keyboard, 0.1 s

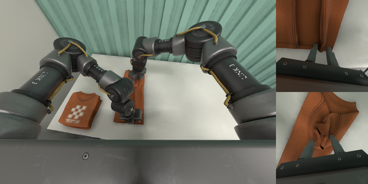R -14 568 456, -11 98 14, 79 0 61, 50. L -12 590 173, 25 97 -2, 96 -25 -9, 28. Base. Head 0 58. Camera 620, 0 85 53, 100 0 0

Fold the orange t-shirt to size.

R> f3 L> a1 f1
